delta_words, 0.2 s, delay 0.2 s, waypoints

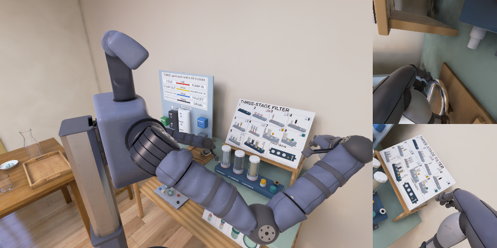R 472 408 567, 25 91 34, 12 -38 92, 96, tips 18 -10 124, 21 107 124, 4 106 125, -13 107 122, -28 104 102. L 111 715 1095, -41 77 49, -77 0 -64, 47, tips 15 -4 125, 15 -89 126, 6 -44 65, -10 -40 58, -21 -40 52. Base. Camera 742, -1 41 91, 100 3 0

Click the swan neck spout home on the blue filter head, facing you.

R near 1 tipaway 0 close 64t543611452i505535476m500541482r496532482l490515487 L up 1 tipaway 0 close 14t500478499i501522499m500500499r500500500l501500500 B500500500
